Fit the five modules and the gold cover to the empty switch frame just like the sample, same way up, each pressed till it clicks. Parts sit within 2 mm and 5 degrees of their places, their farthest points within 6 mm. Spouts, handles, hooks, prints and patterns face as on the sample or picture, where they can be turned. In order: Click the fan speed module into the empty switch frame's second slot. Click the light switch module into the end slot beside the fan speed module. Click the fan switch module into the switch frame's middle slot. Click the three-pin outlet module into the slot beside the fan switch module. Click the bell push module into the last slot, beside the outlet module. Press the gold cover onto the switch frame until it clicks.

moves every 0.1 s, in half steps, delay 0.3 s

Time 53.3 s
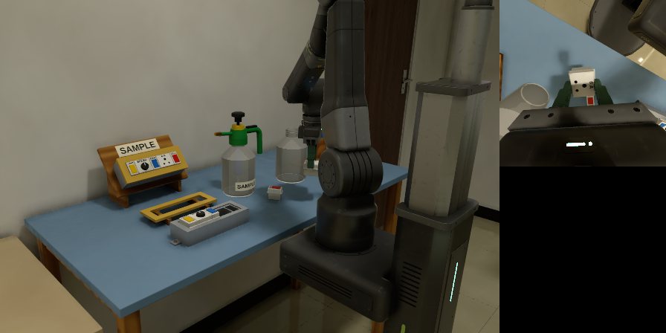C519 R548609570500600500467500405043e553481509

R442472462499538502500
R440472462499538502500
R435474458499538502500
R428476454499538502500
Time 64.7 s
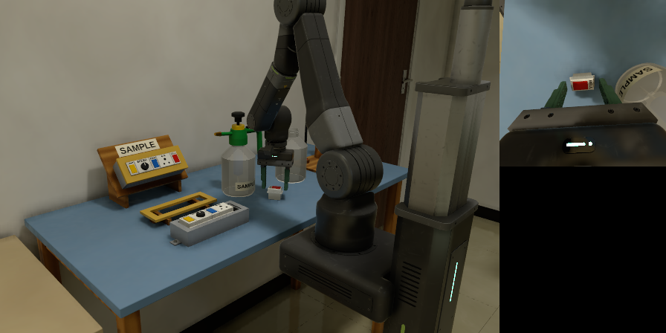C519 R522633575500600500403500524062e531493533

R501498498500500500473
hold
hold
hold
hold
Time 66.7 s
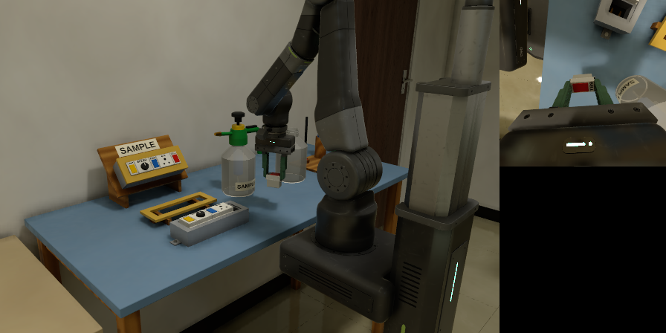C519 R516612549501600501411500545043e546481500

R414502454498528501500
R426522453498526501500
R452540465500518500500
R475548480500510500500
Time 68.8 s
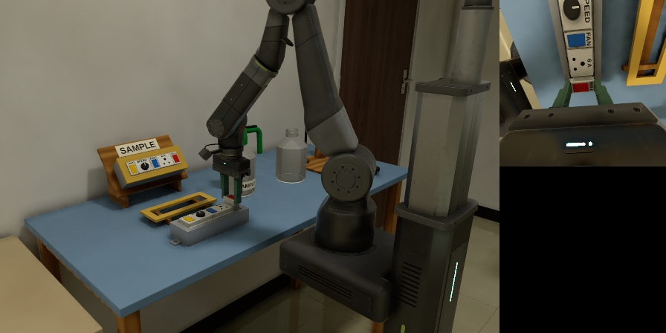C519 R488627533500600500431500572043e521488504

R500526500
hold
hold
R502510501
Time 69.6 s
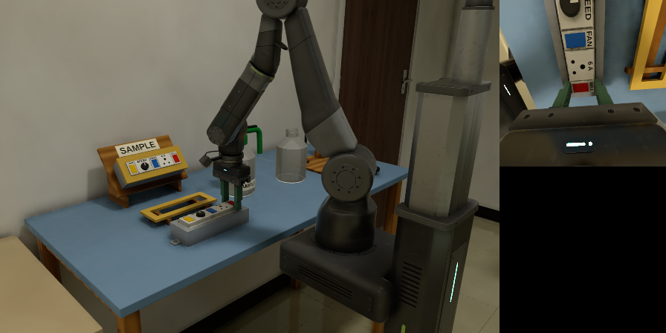C519 R488630533500600500431500572043e518489504

R500498500499500498514
hold
R502498501500500500500
hold
hold
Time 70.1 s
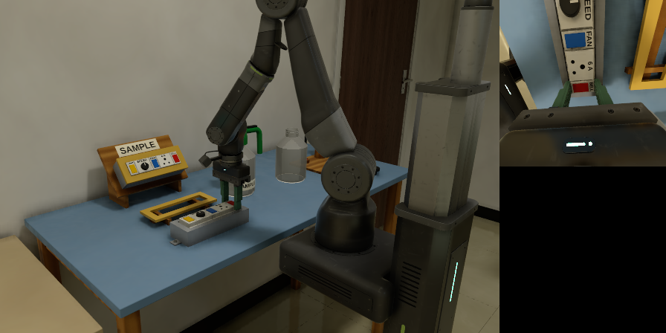C519 R488630533501600499431501572043e518489505

R501500498
R501500498500500500505
hold
hold
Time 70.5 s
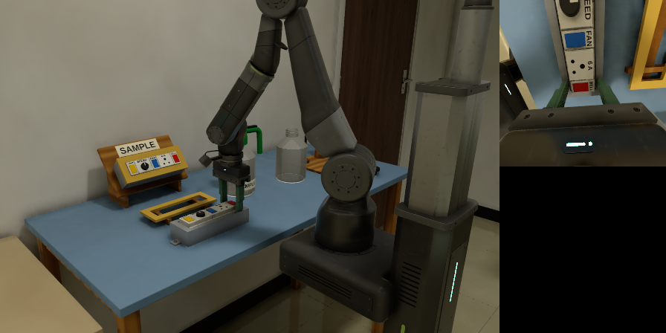C519 R488630533500600499431501572057e518489505

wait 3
R499486502
R493470502
R475454507
R452446515500500500540
R429450523500500500540
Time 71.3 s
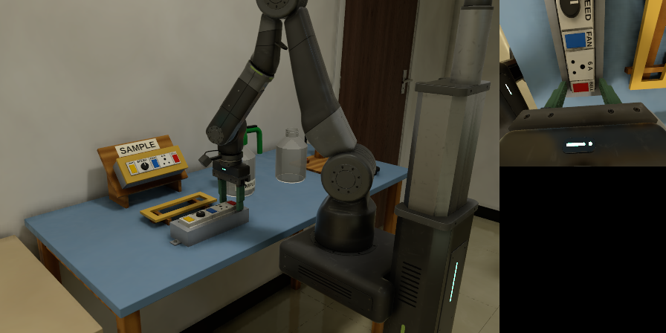C519 R487628533500600499431501572062e521488504

R415460527500500500540
R407478531500500500540
R404492534500500500540
R409508534500500500523
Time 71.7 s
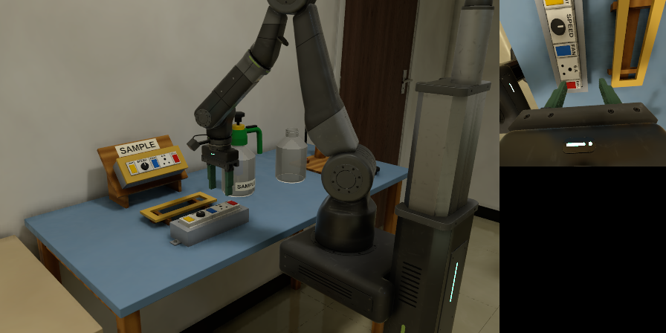C519 R475617537500600499431501572062e521487503

R420520531
R444532521
R467538511501500502500
R488534505
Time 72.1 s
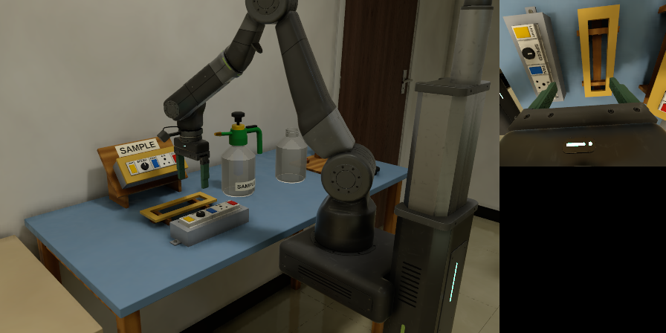C519 R454617545501600499431501572104e507495508

R499524502
R502512501
hold
R502498499
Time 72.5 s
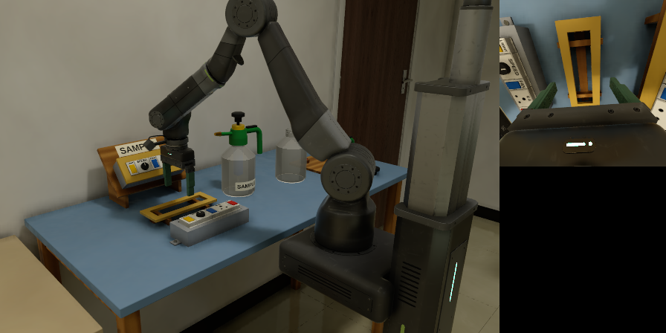C519 R448624547500600500431500572104e501500511

hold
hold
hold
R504498501
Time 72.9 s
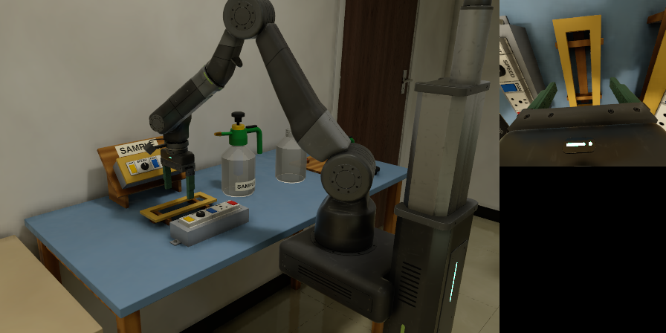C519 R448625547500600500431500572104e501500511

hold
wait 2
R502512499
R501526496
R501540496
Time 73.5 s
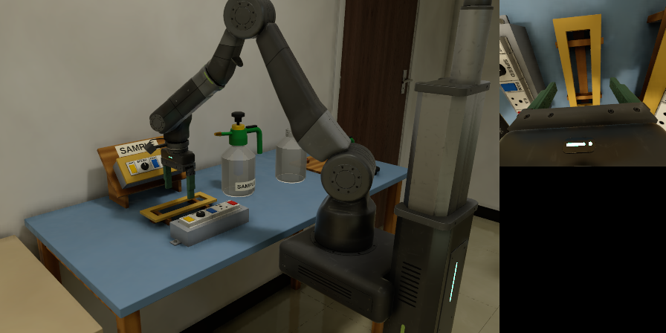C519 R448625547500600500431500572104e501500511

R502546499
R502538499
R502524499
R502510499
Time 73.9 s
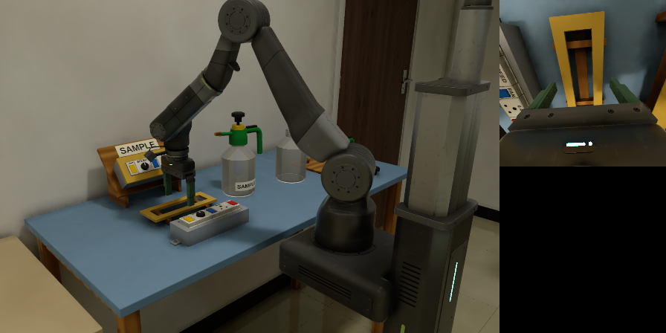C519 R448634547500600500431500572104e496504512

hold
hold
R502498501500502500473
hold
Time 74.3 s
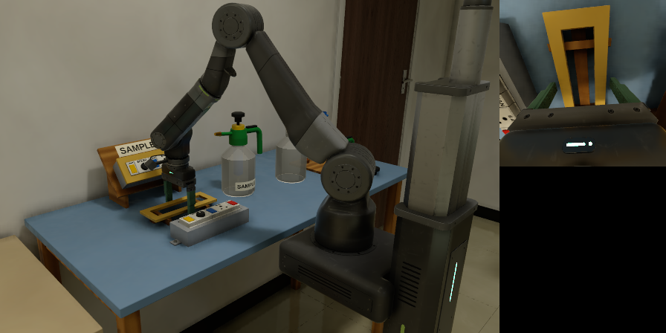C519 R448637547500600500431500572104e494505513

R502500499500500500500
hold
hold
R502498501
hold
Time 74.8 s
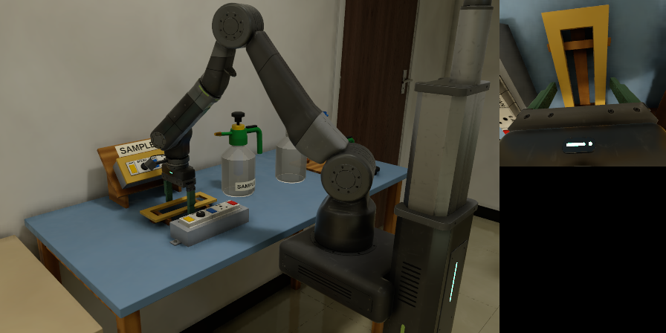C519 R448637547500600500431500572086e494505513

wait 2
R502484499
R506466495
R515444486
R529430473
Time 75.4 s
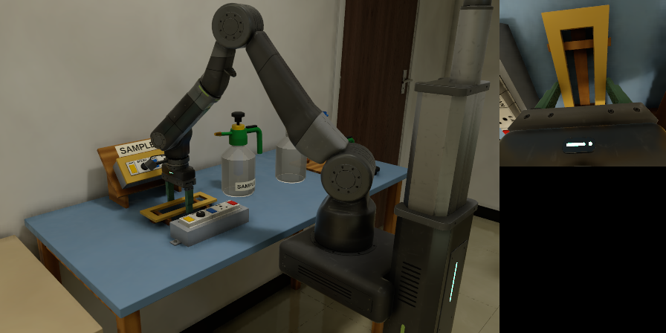C519 R448636547500600500431500572085e494505513

R544426457
R558432444
R565446436
R568460432
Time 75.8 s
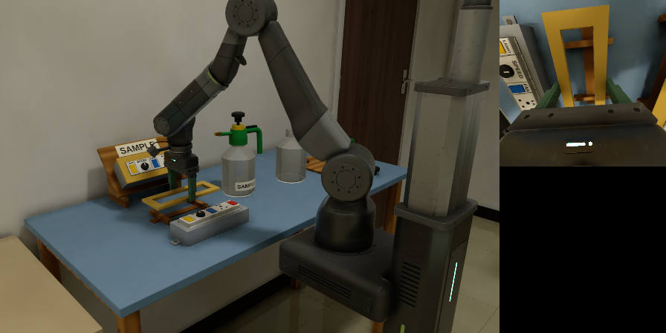C519 R454622541500600500431500572085e506495507

R565484434
R562508439
R544530457
R524540476
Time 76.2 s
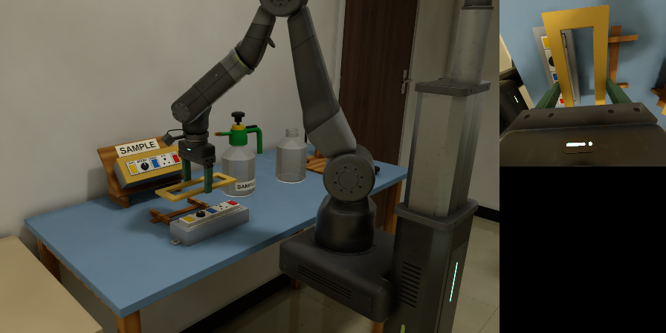C519 R467614526500600500431500572085e522486497

R509538490
R503526497
R502512501
R502502501
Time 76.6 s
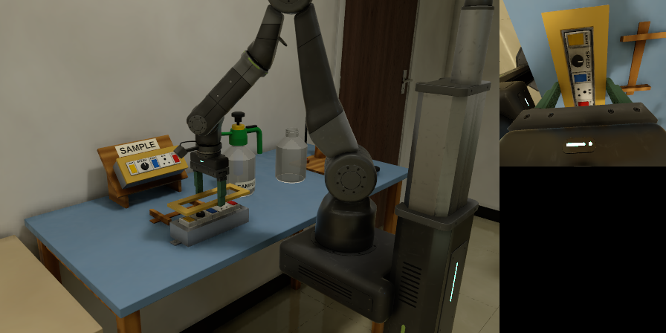C519 R474622520500600500431500572085e520487496

hold
hold
R502506501
R502514501501500502500
R502518501
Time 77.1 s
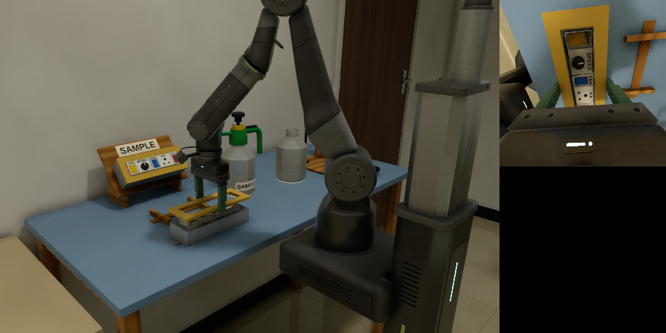C519 R474623520500600500431500572085e519488496

R502520501
R502520501
R502518501
R502518501
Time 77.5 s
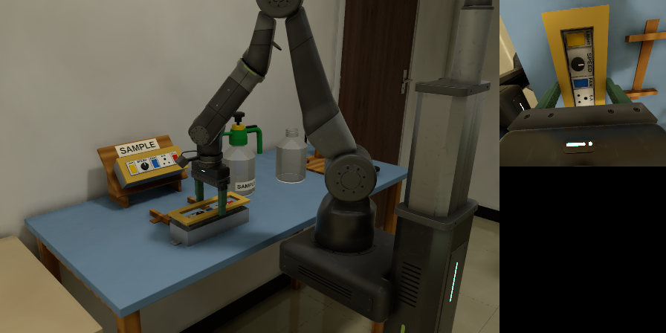C519 R474627520499600500431499572085e515489496

R502518501
R502520501
R502526501
R502526501
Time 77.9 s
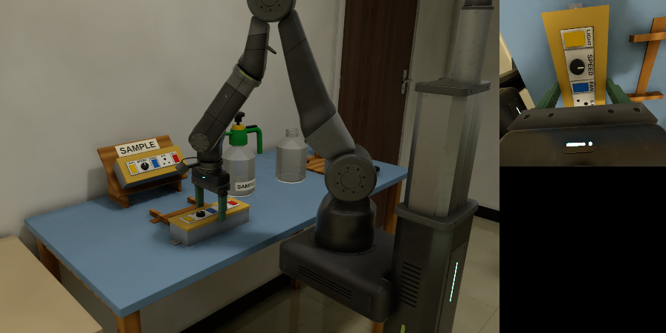C519 R474631520500600500431500572085e512491497

R502526501
hold
hold
R502512501
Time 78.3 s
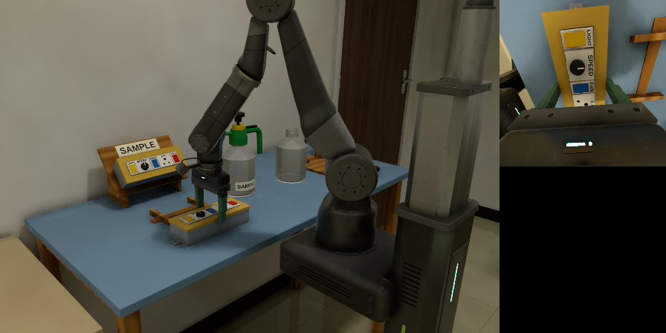C519 R474631520499600500431499572085e511491497

R502500501
R502496501
hold
hold
R502498501
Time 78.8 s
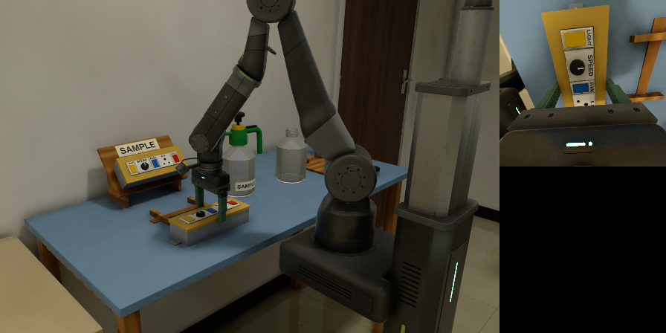C519 R474631520499600500431499572085e512491497

hold
hold
hold
R502498501500500500514
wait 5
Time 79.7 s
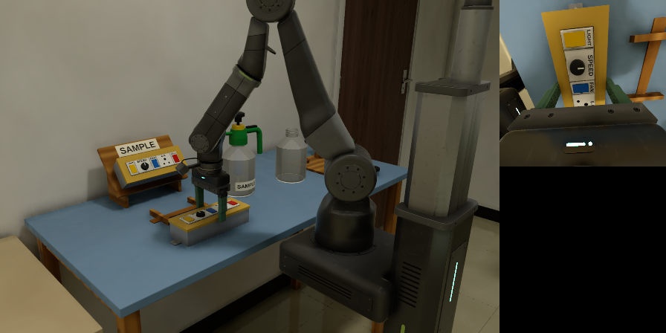C519 R474631520499600500431499572099e512491497

R502500501500500500505
hold
hold
hold
R502484499500500500506
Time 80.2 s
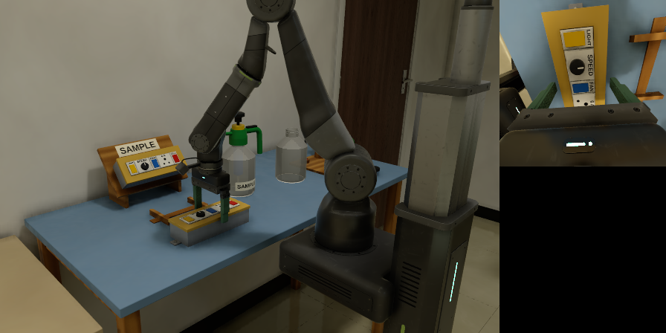C519 R474631520499600500431499572104e512491497

R502464499
R507438498500500500500
R514418496
R525408493
R532408491
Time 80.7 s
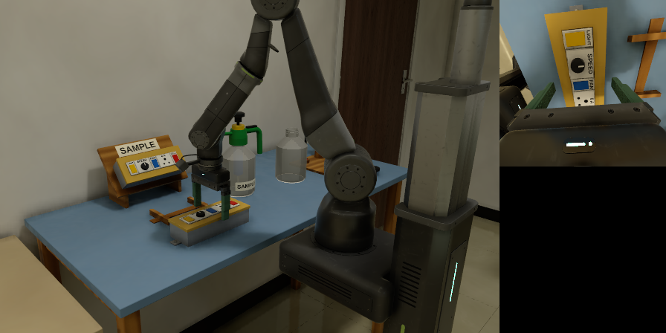C519 R474626520499600500431499572110e520487496

R534422489
R533442489
R525462493
R516476496
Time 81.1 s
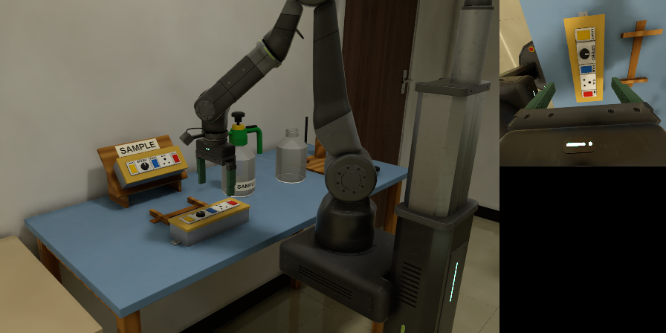C519 R479606518499600501431499572110e542481492

R507490498
R502496499
hold
hold
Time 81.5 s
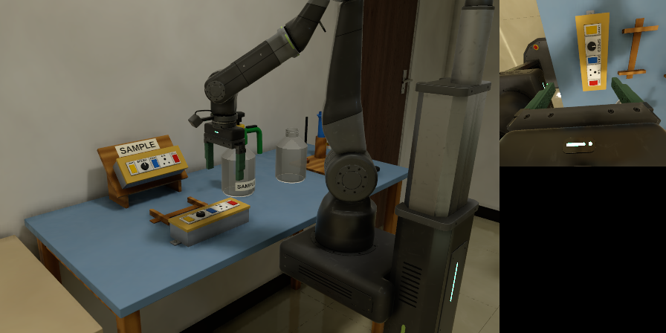C519 R484598516499600501431499572110e550480490

hold
hold
R499502502
hold
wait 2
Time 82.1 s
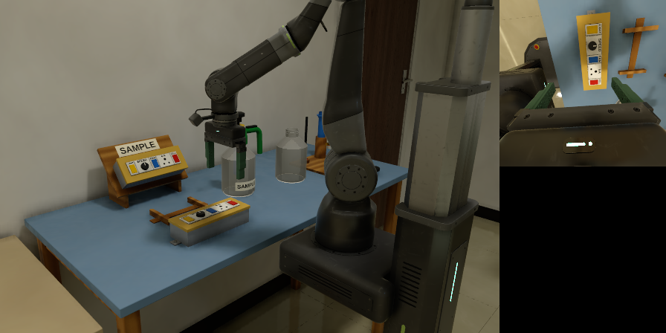C519 R484598516500600500431499572110e550480490

hold
hold
hold
hold
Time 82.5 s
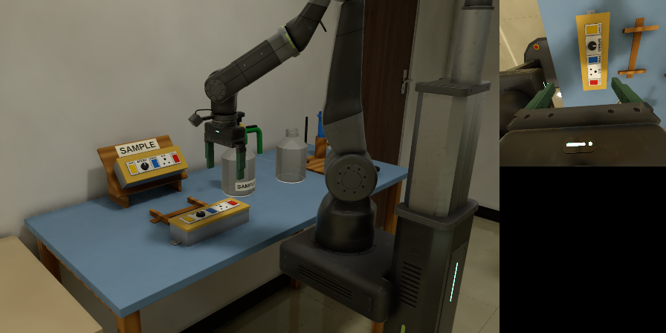C519 R484598516500600500431499572110e550480490

hold
hold
hold
hold
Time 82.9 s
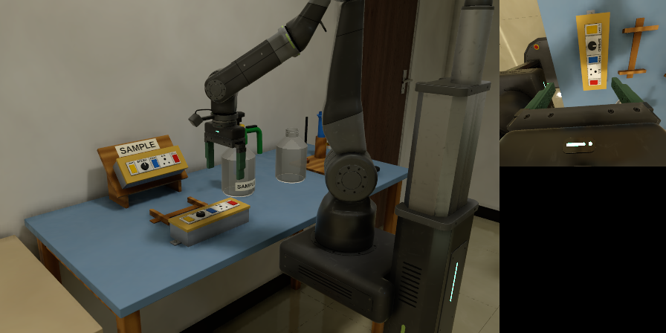C519 R484598516500600500431499572110e550480490

hold
hold
hold
hold
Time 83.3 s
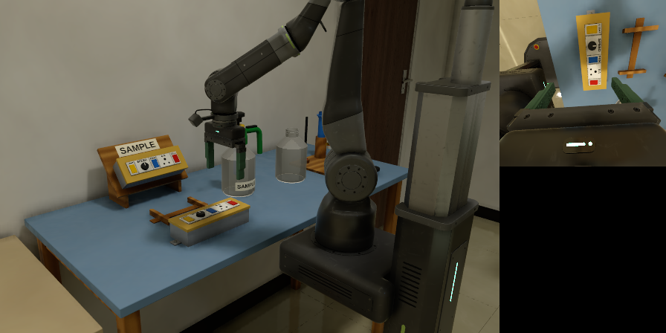C519 R484598516500600500431499572110e550480490

done
